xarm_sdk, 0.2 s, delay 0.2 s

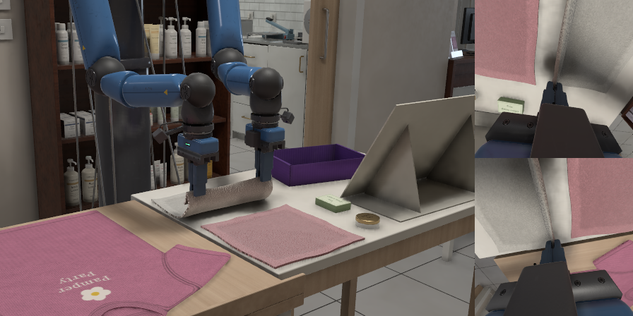R 495 -140 852, 0 0 -100, 100 -2 0, 4. L 497 51 853, 0 0 -100, -100 3 0, 6. Base. Camera 1555 -871 1272, -76 60 -26, 62 79 2
right.set_servo_cartesian([495.4, -140.3, 852.1, 179.9, -0.1, 88.7])
right.set_gripper_position(39)
left.set_servo_cartesian([497.2, 51.1, 853.2, -179.9, 0.0, -91.5])
left.set_gripper_position(53)
base.move(0.0, 0.0, 0.0)

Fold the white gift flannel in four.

right.set_servo_cartesian([482.8, -140.4, 853.5, 181.7, -0.3, 88.7])
right.set_gripper_position(0)
left.set_servo_cartesian([487.3, 51.4, 854.8, -181.2, 0.4, -91.5])
left.set_gripper_position(64)
